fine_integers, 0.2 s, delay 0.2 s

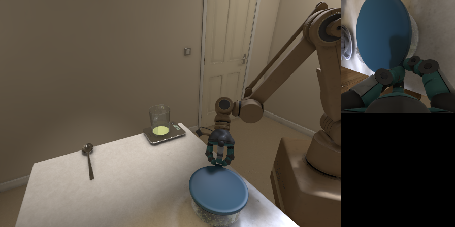R 450 169 107, -4 67 -74, 4 -74 -67, 11, tips 0 3 110, 19 11 118, -20 11 118. Camera 442 723 582, 30 -84 -45, -95 -32 -3
44982,16877,10712,-24095,-706,260,1101,0,265,11002,1932,1115,11799,-1971,1138,11800

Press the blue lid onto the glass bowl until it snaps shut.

44945,16830,9968,-24098,-710,268,0,0,272,10999,433,216,10500,-472,238,10588
